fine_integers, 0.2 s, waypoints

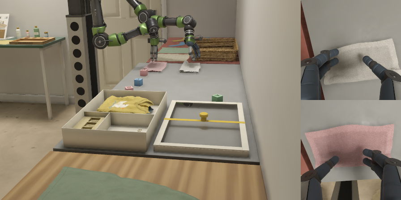R 429 -87 71, 0 0 -100, 2 -100 0, 53, tips 0 -36 146, 12 35 146, -12 35 147. L 700 -75 77, 30 4 -95, -25 -96 -12, 54, tips 0 36 145, 12 -35 147, -12 -35 146. Base. Camera 901 -2370 560, -21 92 -32, 98 21 -3
42884,-8736,7081,-31400,-326,-37,5344,0,-3584,14562,1152,3473,14635,-1152,3467,14657,69993,-7461,7672,-30024,4150,-4459,5390,0,3593,14529,1151,-3505,14678,-1152,-3508,14649,0,0,0

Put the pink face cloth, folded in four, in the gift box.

42883,-8719,7085,-31413,-257,-1,5396,0,-3577,14566,1151,3413,14641,-1152,3467,14661,67932,-7778,7280,-30962,1652,-2010,5393,0,3584,14534,1151,-3554,14681,-1152,-3557,14651,-36,20,-4
